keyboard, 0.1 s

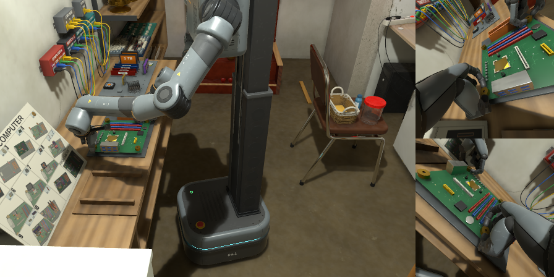R -269 842 1256, 0 100 0, -99 0 -13, 6, tips 17 31 108, 25 62 109, 6 44 68, -13 40 60. L -449 842 1068, -1 100 0, 29 0 -96, 6, tips 17 -31 107, 25 -63 109, 6 -44 68, -13 -40 60. Base. Camera 872, 0 60 80, 100 0 0

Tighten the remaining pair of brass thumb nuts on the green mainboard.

R> d1 e7 x3 thumb 0 -2 0 index 0 1 0 middle 0 0 2 ring 0 0 2 L> r1 e8 x3 thumb -1 2 0 index 0 -3 1 middle 0 0 2 ring 0 0 2
